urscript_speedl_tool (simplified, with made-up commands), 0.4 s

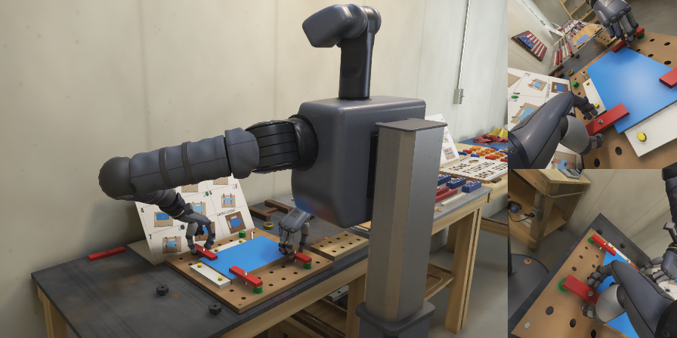R 127 592 1207, -2 100 -1, -75 -3 -66, 35, tips 15 22 124, 24 72 125, 7 72 125, -10 41 64, -22 40 57. L -165 591 1235, 4 100 -2, -75 2 -66, 35, tips 15 -22 124, 24 -72 126, 7 -72 125, -10 -41 64, -22 -40 58. Base. Camera 628, 0 26 96, 100 0 0

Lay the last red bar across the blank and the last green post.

right: speedl(in_tool([-0.012, -0.011, -0.090, 0.00, 0.00, 0.00]), a=5)
right: rq_move(143)
right: set_thumb([0.000, -0.009, 0.000])
right: set_index([0.000, 0.012, 0.000])
right: set_middle([0.000, 0.012, 0.000])
right: set_ring([0.000, 0.000, 0.005])
right: set_little([0.000, 0.000, 0.003])
left: speedl(in_tool([0.000, 0.041, -0.131, -0.01, -0.06, -0.17]), a=5)
left: rq_move(190)
left: set_thumb([0.000, -0.020, 0.000])
left: set_index([0.000, 0.020, 0.000])
left: set_middle([0.000, 0.019, 0.000])
left: set_ring([0.000, 0.002, 0.003])
left: set_little([0.002, 0.003, 0.006])
set_base([0.000, 0.000, 0.000])
